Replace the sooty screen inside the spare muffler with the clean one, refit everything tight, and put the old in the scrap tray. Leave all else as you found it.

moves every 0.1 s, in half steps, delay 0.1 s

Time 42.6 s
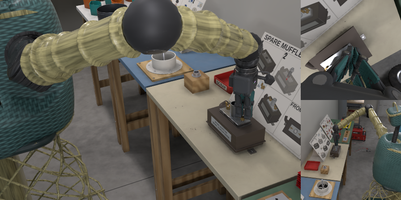C530 R564672518500600500450500414003e497562432

R500478500500502500500
R499462496500512500500
R494462476500546500500e474488480
R491478454500582500500e465492467
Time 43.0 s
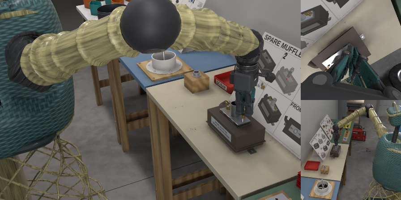C530 R564668517500600500447500415003e496561431

R492488440500602500500e464490468
R494496439499608501500e465486473
R492498440499608501500e466486477
R492500440499608501500e466484480
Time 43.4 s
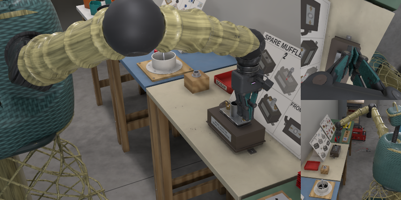C530 R563665505500600501405500469003e488559424

R492504440499608501500e468482483
R493514442499606501500e472482487
R493538450500592500500e485490495
R494562460500572500500e501500501
